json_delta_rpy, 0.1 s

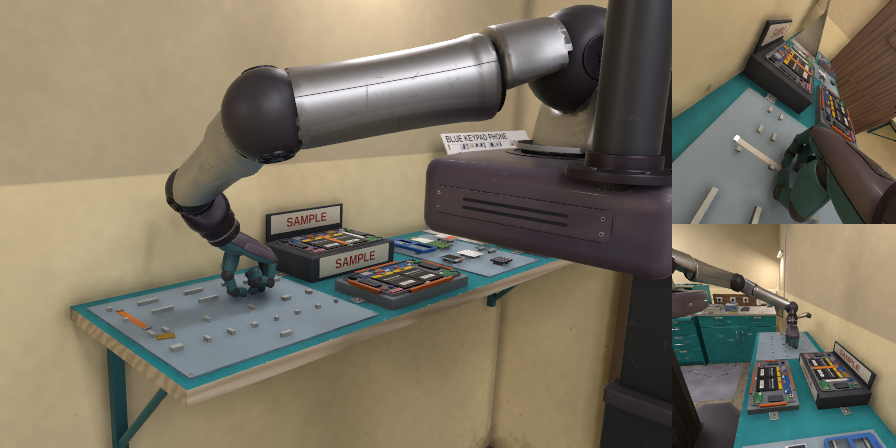R 584 76 -5, 0 0 -100, -9 -100 0, 0, tips 18 36 106, 19 55 107, 7 44 72, -10 40 64, -21 40 57. Base. Camera -255 677 355, 70 -68 -21, -69 -72 3

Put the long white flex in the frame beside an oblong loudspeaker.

{"arm": {"position": {"x": 0.3, "y": -0.2, "z": 3.5}, "middle": {"middle_x": 0.0, "middle_y": 0.0, "middle_z": -1.0}, "ring": {"ring_x": 0.0, "ring_y": 0.1, "ring_z": -1.2}}}
